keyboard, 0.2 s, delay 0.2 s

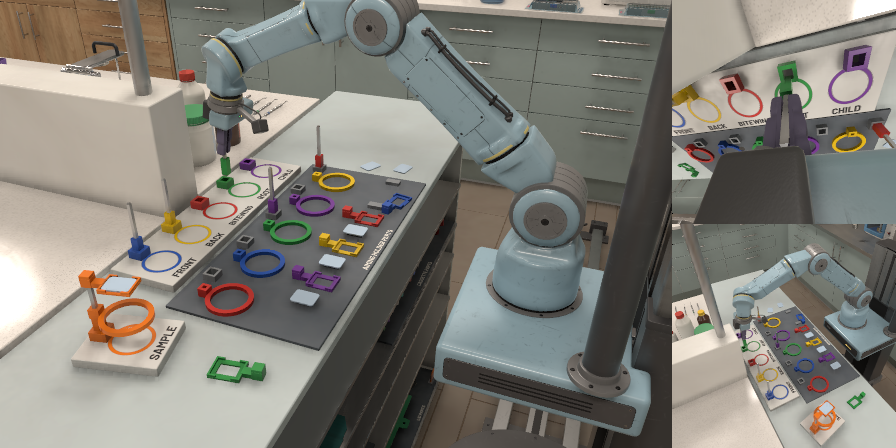R -239 522 1177, -17 98 5, 39 2 92, 5. Camera 1529, -1 51 86, 100 2 0

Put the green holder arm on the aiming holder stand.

> a1 f8 x5
